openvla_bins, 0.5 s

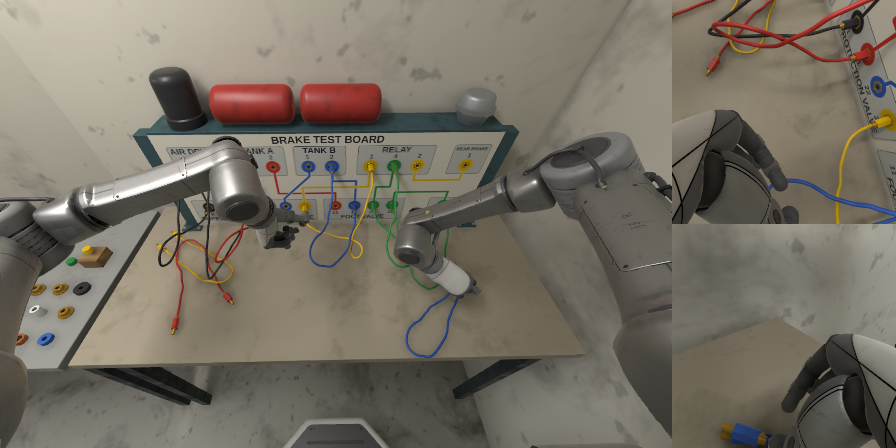R 354 160 733, 46 28 84, 62 58 -53, 11, tips 17 31 122, 18 70 123, 7 47 80, -11 43 71. L -85 8 624, 70 6 71, 62 -54 -57, 7, tips 17 -34 123, 18 -68 124, 7 -47 80, -10 -43 72. Base. Head -1 47. Camera 704, 0 -68 -74

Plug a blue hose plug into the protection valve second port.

150 133 162 140 139 118 27 128 128 128 128 128 128 128 128 128 128 128 128 128 128 128 128 128 128 17 128 128 128 128 128 128 128 128 128 128 128 128 128 128 128 128 128
